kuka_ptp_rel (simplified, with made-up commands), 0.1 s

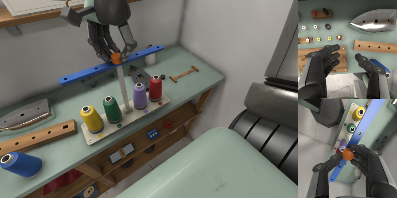R joints 157 27 -120 110 -76 56 134, 423 -136 281, 1 1 -100, 86 51 2, 23, tips 0 -19 144, 23 15 145, 0 21 147, -23 15 145. L joints 143 68 -121 119 -84 14 -139, 491 363 152, 29 -4 -96, -14 -99 0, 39, tips 0 29 145, 23 -28 146, 0 -28 146, -23 -28 147. Torso joints 561. Base. Camera 117 -40 482, 53 -34 -78, -54 -84 0

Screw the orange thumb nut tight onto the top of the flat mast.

R: GRIP(23.7)
R: SET_thumb({thumb_x 0.0, thumb_y -8.0, thumb_z 2.0})
R: SET_middle({middle_x 0.0, middle_y 10.7, middle_z 2.9})
L: GRIP(40.1)
